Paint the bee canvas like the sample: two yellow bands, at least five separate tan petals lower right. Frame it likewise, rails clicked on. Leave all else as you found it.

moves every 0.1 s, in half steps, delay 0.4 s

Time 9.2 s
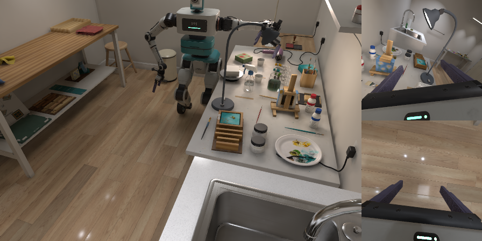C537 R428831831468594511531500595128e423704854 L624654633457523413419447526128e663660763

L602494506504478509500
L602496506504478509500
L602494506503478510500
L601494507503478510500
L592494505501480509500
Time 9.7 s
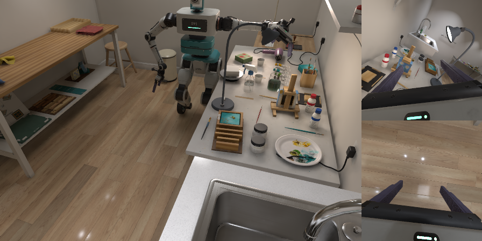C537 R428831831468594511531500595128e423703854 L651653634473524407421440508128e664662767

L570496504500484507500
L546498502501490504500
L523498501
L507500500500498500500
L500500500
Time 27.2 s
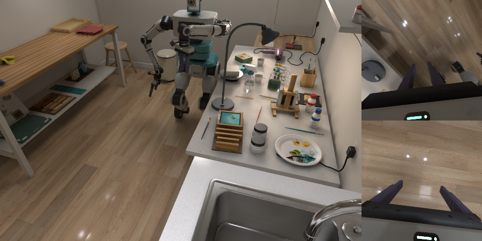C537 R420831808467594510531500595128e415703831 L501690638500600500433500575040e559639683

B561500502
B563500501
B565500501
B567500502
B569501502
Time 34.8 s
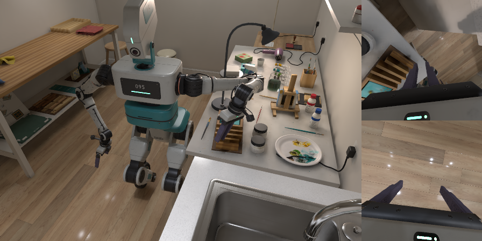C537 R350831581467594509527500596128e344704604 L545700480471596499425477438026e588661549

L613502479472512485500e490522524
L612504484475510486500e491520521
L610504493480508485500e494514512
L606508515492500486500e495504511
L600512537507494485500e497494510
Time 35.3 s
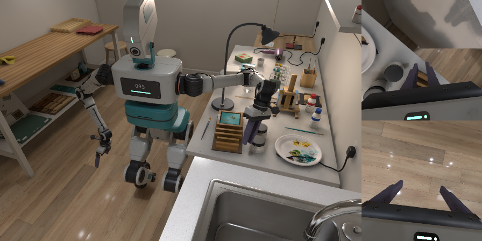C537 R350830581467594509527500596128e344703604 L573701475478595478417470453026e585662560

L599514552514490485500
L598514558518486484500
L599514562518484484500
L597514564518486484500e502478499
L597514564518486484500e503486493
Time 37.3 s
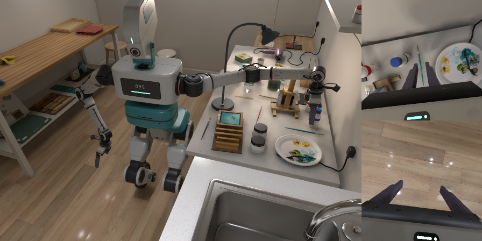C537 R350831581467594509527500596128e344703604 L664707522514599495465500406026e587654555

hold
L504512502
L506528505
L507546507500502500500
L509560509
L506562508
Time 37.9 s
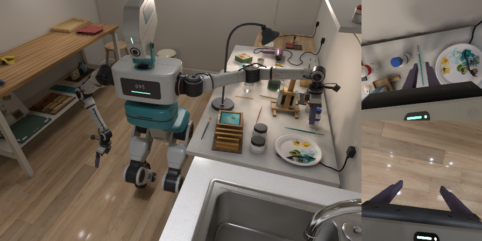C537 R350831581467594509527500596128e344703604 L664708522514599495465500406026e587654555

L502554503
L501540502
L500526500
L500514500
L500510500e500514497
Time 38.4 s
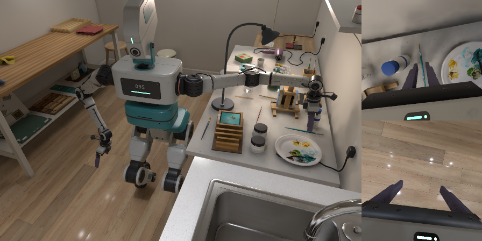C537 R350831581467594509527500596128e344703604 L666723524514599495464500407026e587660555

Le500514497
hold
hold
L500508500
L500504500
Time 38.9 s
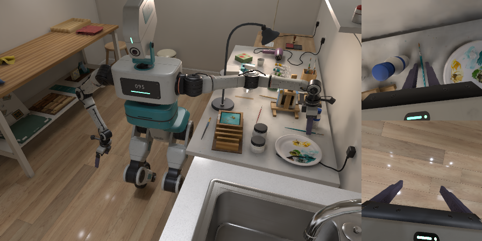C537 R350831581467594509527500596128e344703604 L666726524514599495465500407026e586663555

L500502500
L500500500
L500498500500500500474
hold
hold
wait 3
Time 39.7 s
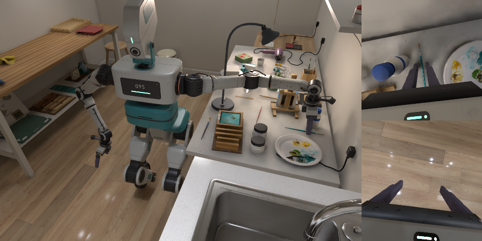C537 R350831581467594509527500596128e344703604 L666726524514599495464500407026e586663555

hold
hold
L500490500
L499474498
L498448494
L497424492
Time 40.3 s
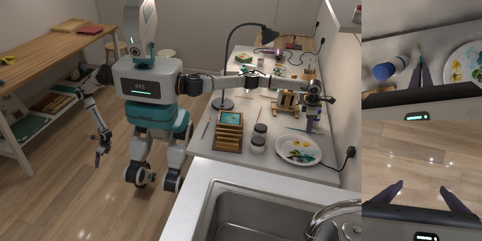C537 R350830581467594509527500596128e344703604 L666726524514599495465500407007e586663555

L496414488497494502500
L494420482492482503500
L493448476483462504500
L491476474474442509500
L493490473469432515500
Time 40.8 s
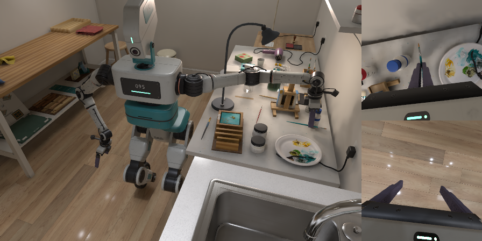C537 R350831581467594509527500596128e344703604 L665712523514599494465500406007e587657555

L494492470468428518500e499518506
L491492470471428521500e497520507
L489490471470428524500e499520508
L490488473470430526500
L490486473470430531500
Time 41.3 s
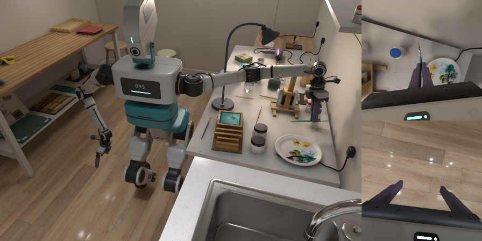C537 R350831581467594509527500596128e344703604 L663702516511597480512478403007e587653554

L491482474471432535500
L491480474472434537500
L490478475472434540500
L488480477473436541500
L489492478478446538500
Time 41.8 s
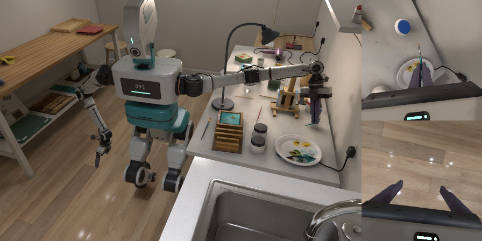C537 R350830581467594509527500596128e344703604 L660698507507590457579469448007e586658556

L490508480482458533500
L493524483488474521500e495536503
L496530488
L498520494500498503500
hold
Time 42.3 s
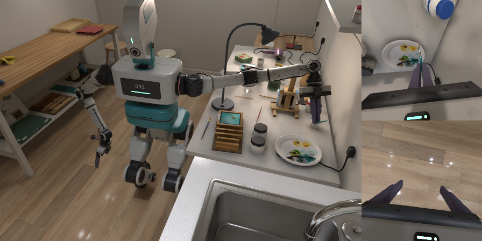C537 R350831581467594509527500596128e344703604 L658695501505582442600493499007e585662559

hold
hold
hold
hold
hold
L493504487494500499500
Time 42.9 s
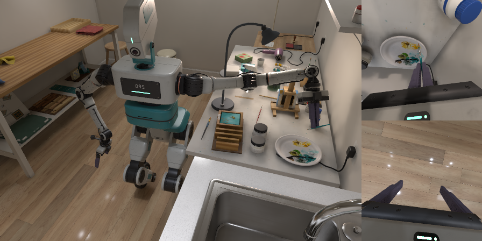C537 R350831581467594509527500596128e344703604 L657699499504580439600501507007e585667559

L489510474488500497500
L483516458479500498500
L479520446473500500500
L483524456477500499500
L487526472487500499500
L493524487494500499500
L498520497497500500500
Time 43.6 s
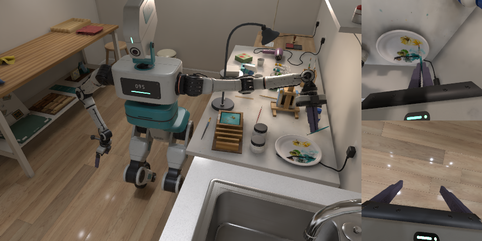C537 R350831581467594509527500596128e344703604 L653703491505570429600500507007e582677562

L501514502
L501508502
hold
hold
hold
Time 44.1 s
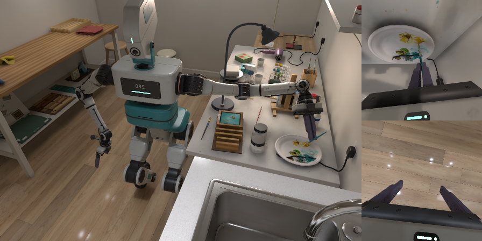C537 R350831581467594509527500596128e344703604 L652708487506565424600500507007e579684562

L501494502
L500488500
L500484493502502499500
L493484487504506499500
L465482478507514500500e506494491
L433478472510522497500
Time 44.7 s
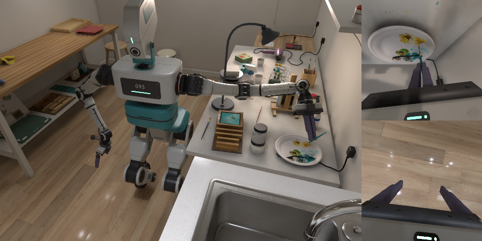C537 R350831581467594509527500596128e344703604 L652708487506565424600500507007e579684562

L412472469513526498500
L400470470512528499500
L397468470512530499500e503492500
L396466468510530500500e507492490
L398466467511530502500e510486486
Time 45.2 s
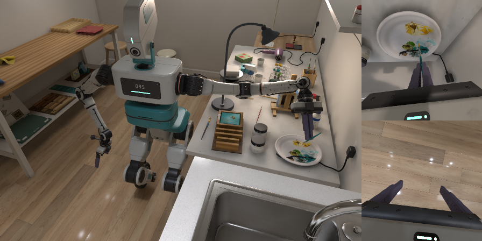C537 R350831581467594509527500596128e344703604 L639701481496571430600498493007e580681562

L397466470511530502500e512482482
L397466470508530501500e514482478
L399466469508530501500e514468482
L399466469508532501500e516454484
L397466473504534499500e514452485
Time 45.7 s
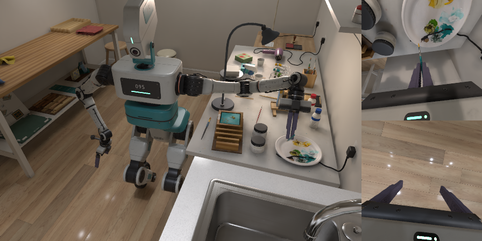C537 R350830581467594509527500596128e344703604 L614694473481578440595499469007e581679562

L398466477497540492500e510470486
L398466484491546487500e508488480
L399468489484552482500e507498475
L398468492479554478500e506502474
L397468493479556478500e507502465
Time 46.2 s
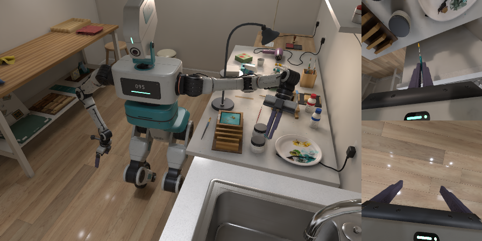C537 R350831581467594509527500596128e344703604 L586684465466582454581500441007e585669557

L397468493479556478500e509496457
L397468493479556478500e509490447
L397468493478556479500e507488438
L398468492478556479500
L397468490478556479500
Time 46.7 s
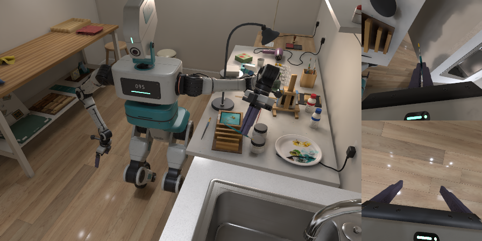C537 R350830581467594509527500596128e344703604 L557675463461582459541475412007e587667550

L395470491479554481500
L397474493481550484500
L397486490493534490500
L397502487505518494500
L398514484515504497500
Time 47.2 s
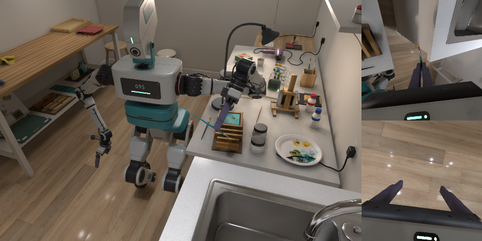C537 R350831581467594509527500596128e344703604 L529667460458583464484454413007e589663532

L398518484520496498500
L396520486523492498500e446458403
L398522484523492498500
L399520486520492498500
L398522484522492497500
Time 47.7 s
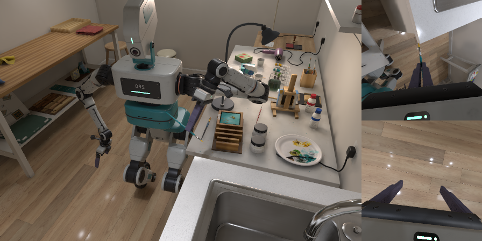C537 R350831581467594509527500596128e344703604 L501666457459587475462458417007e583652506

L398520484522492497500
L398520484521492495500
L398520484521490495500
L396520486521490495500
L399518486521492495500
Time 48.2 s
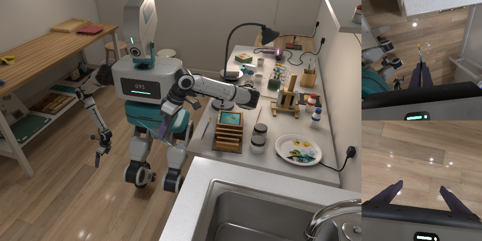C537 R350831581467594509527500596128e344703604 L472672453463593492467479408007e564643480

L399518486520492493500
L398518484520492493500
L398518484518492494500
L400518483517490493500
L405518484517492493500
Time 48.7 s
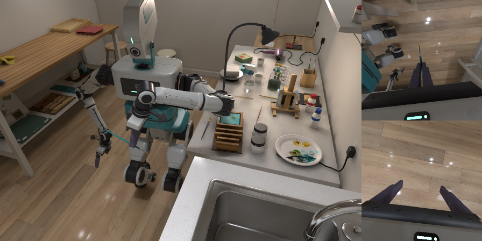C537 R350831581467594509527500596128e344703604 L444677449470595510474502403007e536639463

L426512489514494495500
L451508490509496496500
L478502493
L493500497
hold
